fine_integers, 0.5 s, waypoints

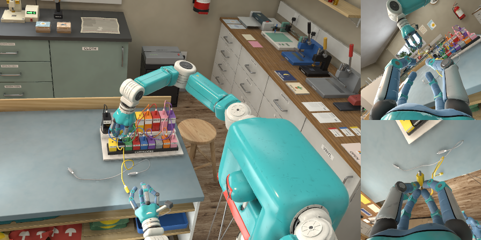R 474 -397 240, 19 -6 -98, -25 96 -11, 7, tips 0 -12 123, 14 0 123, 0 9 121, -8 0 121. L 419 -150 183, 8 -96 26, -100 -8 1, 30, tips 0 22 123, 22 0 123, 0 -22 123, -22 0 123. Base. Camera 623 744 1123, -27 -78 -56, -96 24 12
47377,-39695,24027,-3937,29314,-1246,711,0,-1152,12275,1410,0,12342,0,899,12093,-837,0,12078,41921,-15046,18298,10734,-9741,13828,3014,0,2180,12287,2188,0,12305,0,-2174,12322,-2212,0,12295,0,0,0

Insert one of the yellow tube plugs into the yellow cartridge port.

45940,-40267,31427,3578,27557,-980,365,0,-912,12177,751,0,12043,0,874,12096,-813,0,12081,41896,-15044,18304,10735,-9741,13829,3006,0,2136,12294,2172,0,12301,0,-2100,12338,-2188,0,12354,-11,0,0
